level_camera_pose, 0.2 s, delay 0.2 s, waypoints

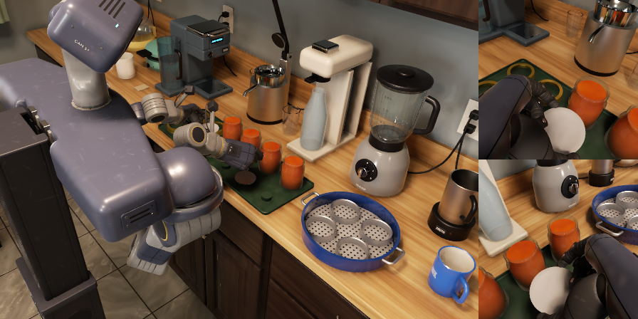R 40 735 1011, 20 73 65, 96 -1 -28, 43, tips 15 6 124, 15 84 125, 6 44 72, -10 40 64, -21 39 58. L -83 734 1163, 68 73 6, 8 1 -100, 43, tips 15 -7 124, 15 -85 125, 6 -44 72, -10 -40 64, -21 -39 58. Base. Camera 841, 1 60 80, 100 -2 0
R510684503520573565596499472043t500500500i500500500m500500500r500500500l500500500 L479684541568573506508501400043t500500500i500500500m500500500r500500500l500500500 B500500500

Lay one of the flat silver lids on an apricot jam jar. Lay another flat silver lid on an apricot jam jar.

R514681503520573565596500471041t500502500i500498500m500500501l501500501 L482681541568573507508501400039t500498500i500500501m500500501l501500501
